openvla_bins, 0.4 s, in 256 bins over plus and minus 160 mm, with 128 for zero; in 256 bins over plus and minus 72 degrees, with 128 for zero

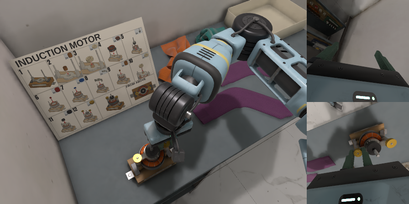R 36 118 589, 0 55 84, -91 34 -23, 24. L 196 710 561, -60 20 78, -33 82 -46, 110. Base. Camera 1507, 0 -54 -84

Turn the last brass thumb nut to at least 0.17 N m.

128 128 128 127 173 197 44 128 128 128 128 128 128 255 128 128 128
